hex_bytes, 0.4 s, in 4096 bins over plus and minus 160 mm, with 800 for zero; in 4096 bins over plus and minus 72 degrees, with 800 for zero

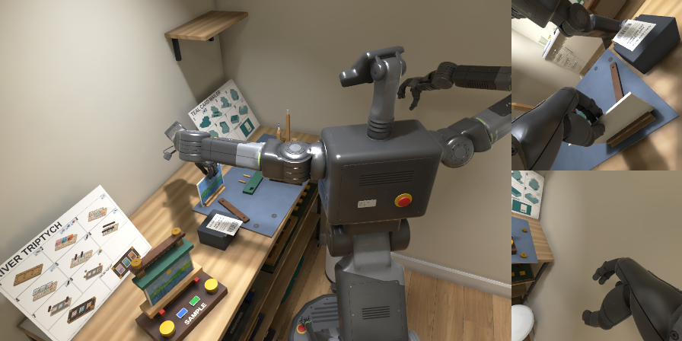R 556 682 1327, -7 97 25, -26 -26 93, 57, tips 15 11 124, 24 83 125, 7 83 125, -10 40 66, -21 39 60. L -254 897 1198, 10 98 18, -88 0 48, 0, tips 15 -39 124, 24 -54 125, 6 -53 124, -10 -40 62, -21 -40 55. Base. Camera 1860, -4 59 80, 100 7 0

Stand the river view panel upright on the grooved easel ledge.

80080080080080080067E8008008008008008008008008008008008008008008007DC7F9756800800800FFF8008008008008008008008008008027F47D37F77F87DE800800800
